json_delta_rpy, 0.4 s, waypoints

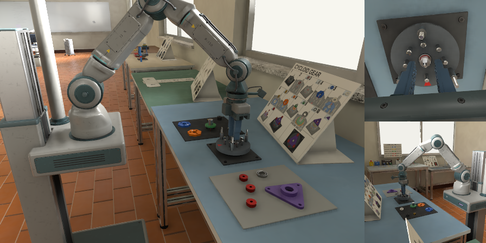R 542 -197 70, -1 0 -100, 0 -100 0, 28. Base. Camera 150 -956 441, 24 90 -36, 96 -26 -1

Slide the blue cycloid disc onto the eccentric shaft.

{"arm": {"position": {"x": -23.0, "y": 65.9, "z": 41.7}, "rotation": {"roll": 0.1, "pitch": -0.6, "yaw": 0.0}}, "base": {"forward": 0.1, "left": 0.0, "turn_left": 0.0}}
